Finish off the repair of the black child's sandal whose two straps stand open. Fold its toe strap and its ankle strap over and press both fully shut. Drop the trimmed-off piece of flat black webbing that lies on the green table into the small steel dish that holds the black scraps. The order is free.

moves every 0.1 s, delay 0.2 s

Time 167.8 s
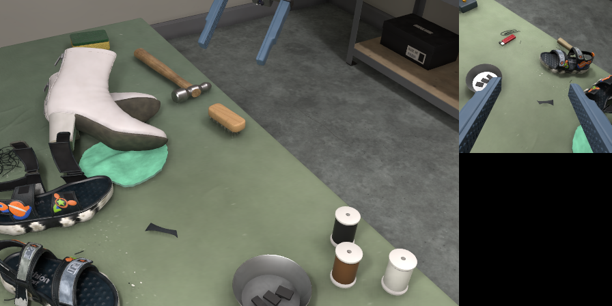C538 R502587420464559428409493541080e591539431

hold
R497504498501500500500
R494512496502499499500
R488522492504499497500
R483531489506499496500
R480537486508498496500
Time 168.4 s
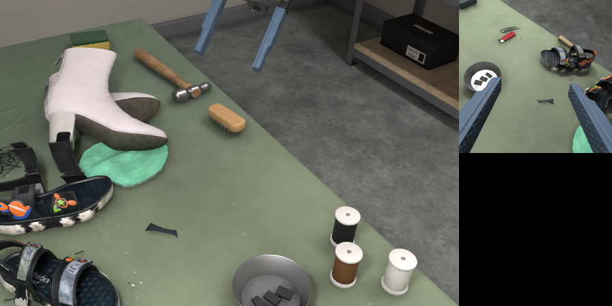C538 R500591418465561429408494540080e590539431

R478540485509498495500
R477541485509498495500
R477541486509498495500
R478541486509498495500
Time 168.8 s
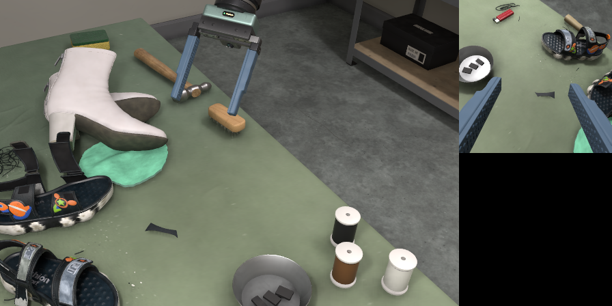C538 R491608412472571436407496536080e581543434

R478541486508498496500
R478540486508498496500
R479537487508499496500
R484529490507499497500
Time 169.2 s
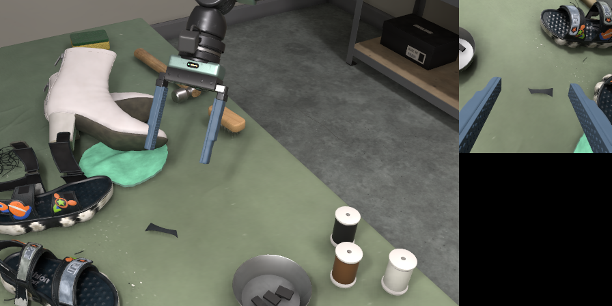C538 R481626405479580444405498532080e567548435

R489520493505499497500
R494512496
hold
hold
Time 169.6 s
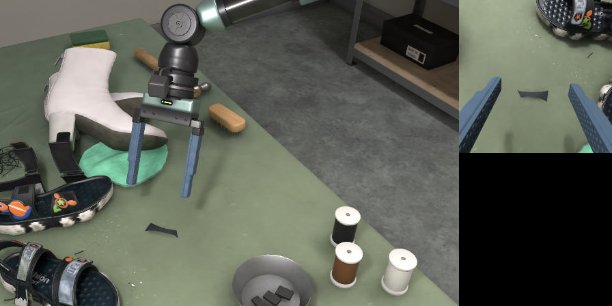C538 R474638401485586451405500531080e552548436

R500499500
R500502500
R500509500e500509500
R500518500e500518500
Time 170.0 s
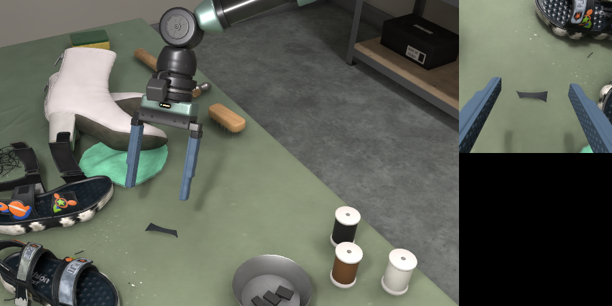C538 R474639401484586451405500531080e551548436

R500523500e499521500
R499524500e498520500
R500522500e499520500
R500519500e501520500
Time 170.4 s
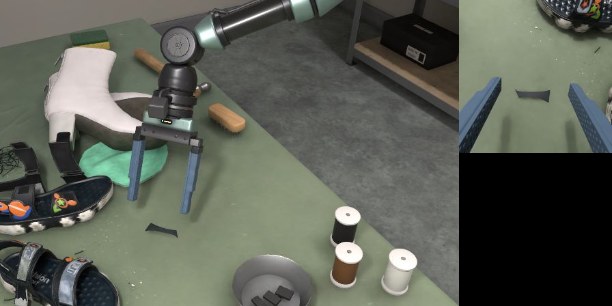C538 R474647401484586451405500531080e550555436

R500516500e503520500
R500510500e504516500
hold
hold
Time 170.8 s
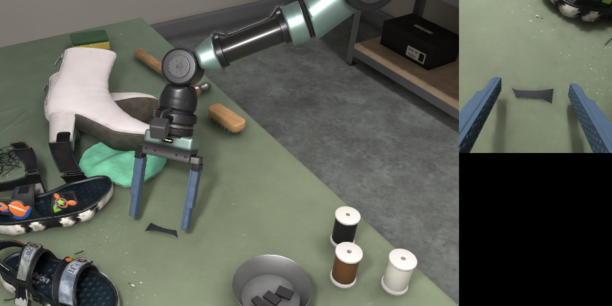C538 R474655401484586451405500531080e550564436

hold
R500500500
R500500500500500500463
R500501500
R500503500
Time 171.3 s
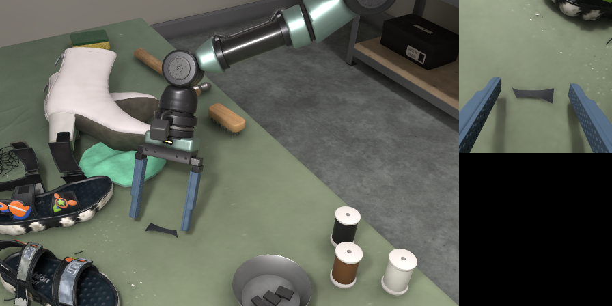C538 R474655401484586451405500531080e551565436

R500504500
R500505501
R500505501
R500504501500499500500
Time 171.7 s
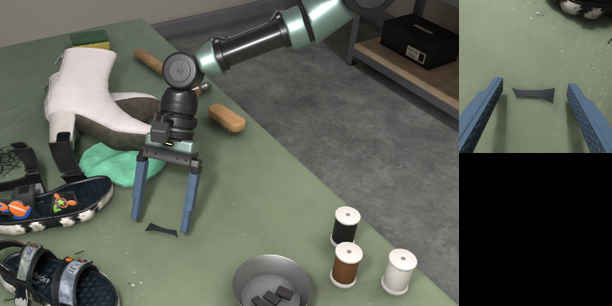C538 R474657401484586451405500531069e550565436

R501504500
R501505500
R500505500
R500505500
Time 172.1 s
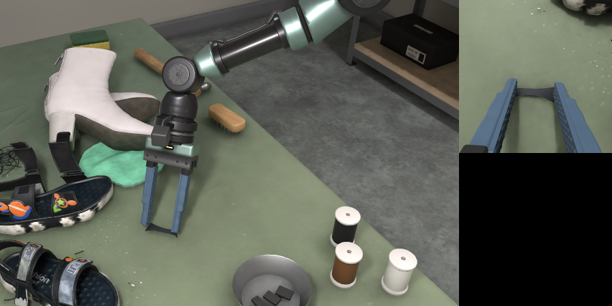C538 R475659401485586451405500530043e549565436

R500505500
R500505500
R500505500
R500500500
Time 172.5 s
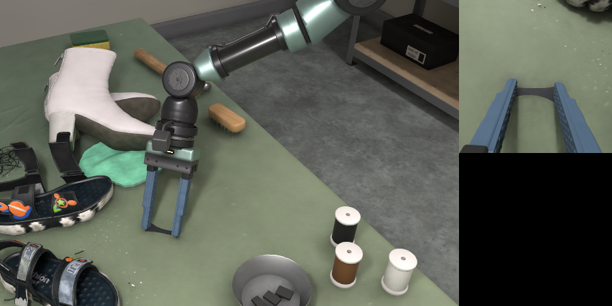C538 R474660401485586451405500530043e548565436

hold
hold
hold
hold
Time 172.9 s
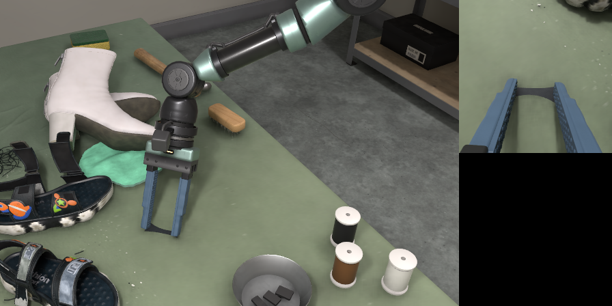C538 R474660401485586451405500530043e548565436

hold
R500502500
R501503500501500500490
hold
hold
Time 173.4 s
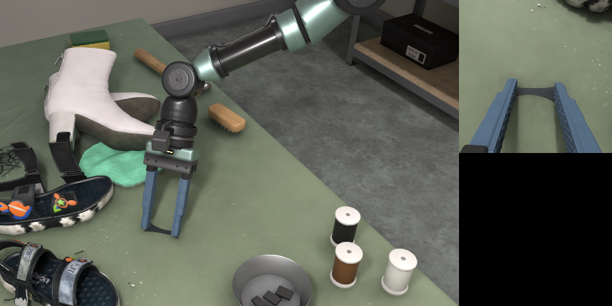C538 R474660401485586451405500530043e547565436

R501503500500500500497
hold
hold
R501503500500500499490
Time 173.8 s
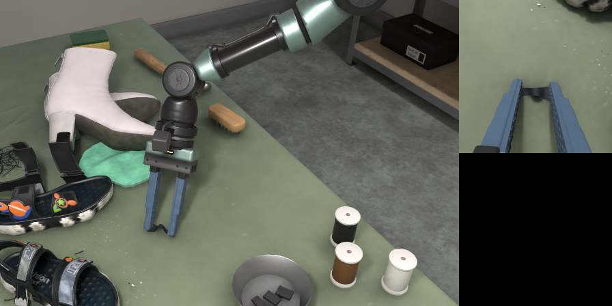C538 R474660401484586451405499530031e548565436

hold
R501503500500500500497
hold
R502503500501500499490
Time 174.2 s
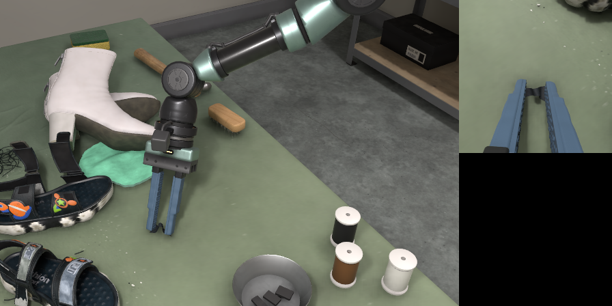C538 R474660401485586451405500530019e547565436

R502502500
R501502500500500500495
R501501500500500500495
hold
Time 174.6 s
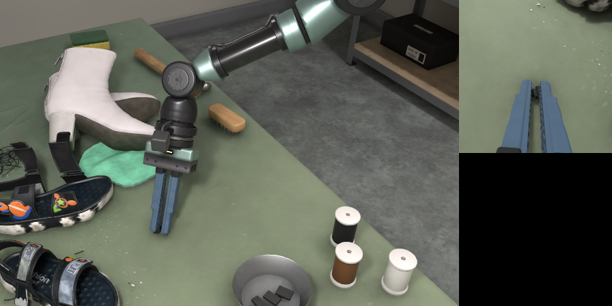C538 R474660401485586451405500530003e547565436

R501500500
R501499500
R500496500
R500491500
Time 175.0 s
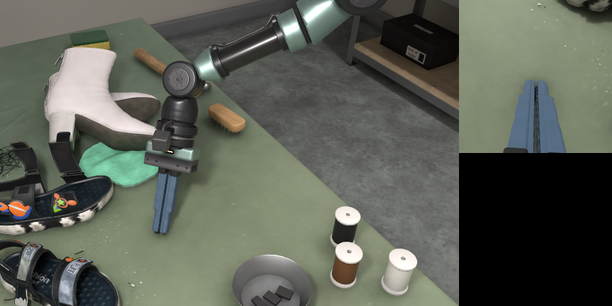C538 R475660401485586452405500530002e548565436

R500484500
R500481500
R499487500
R500496499
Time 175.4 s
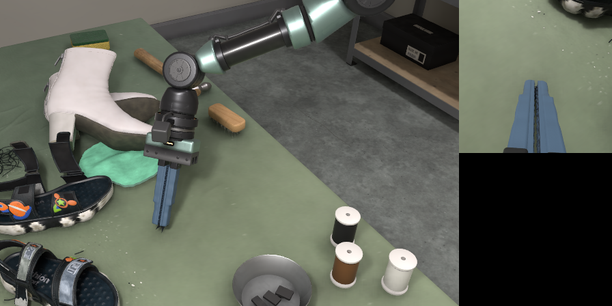C538 R475655401485586452405500530002e551565436

hold
hold
R504494497
R510486492
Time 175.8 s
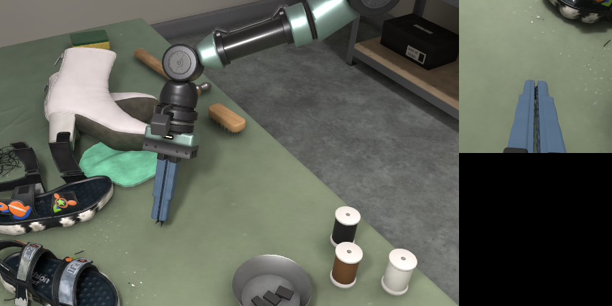C538 R475653401485586452405500530002e552565436

R520482485
R528481478
R534486473
R538493470
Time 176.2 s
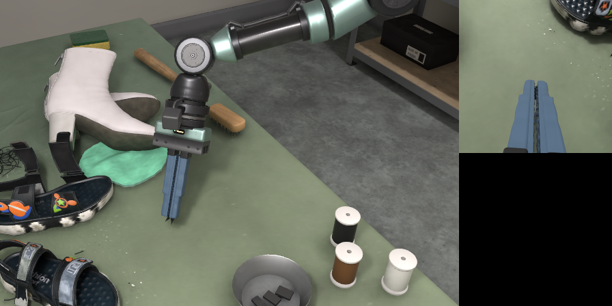C538 R481647396485586452405500530002e559565435

R539497469501500500500
R540499469
R539502469
R538505470
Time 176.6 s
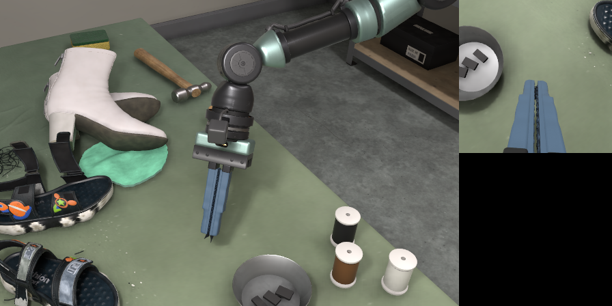C538 R498643383485587453405499530002e573563436

R533510474
R528516479500500499500
R519517486
R511515491
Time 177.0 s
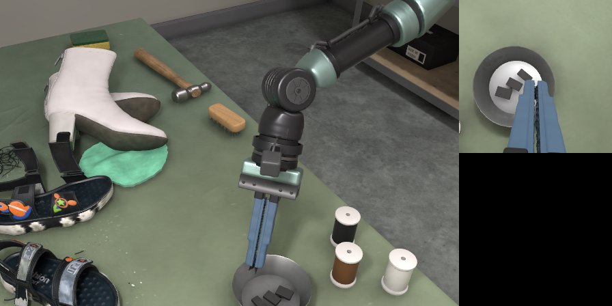C538 R514647371485587453405500530002e582560436

R505508496
hold
R500500500
hold
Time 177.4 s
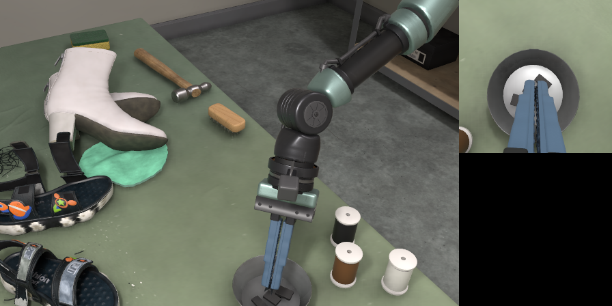C538 R518652367485587453405500530002e582560435

R500500500500500500534
hold
hold
hold
hold
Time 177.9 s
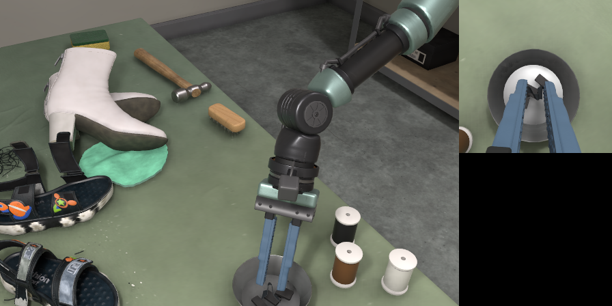C538 R518652367485587453405500530026e582560435

hold
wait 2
R498491501500502500500
R495480503500504500500
R491469507500507501500
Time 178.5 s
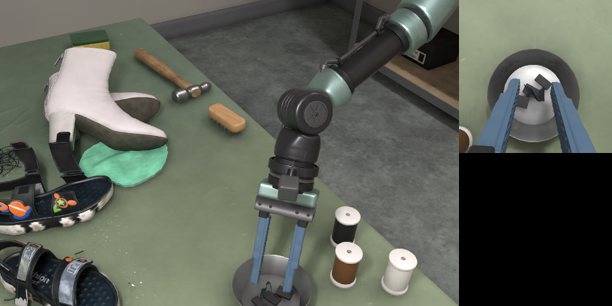C538 R518651368485587453405500531036e582560435

R485461511499511501464
R476462518499513501500
R467470525499513501500
R461480529499512500500
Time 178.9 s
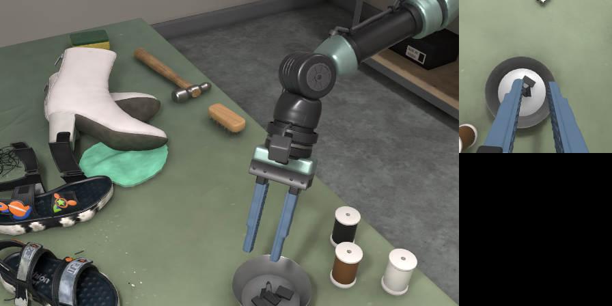C538 R513637371478586455410499543021e589557434

R458488531499512501500
R457492532500512501500
R457492533500512501500
R457492534499512501500
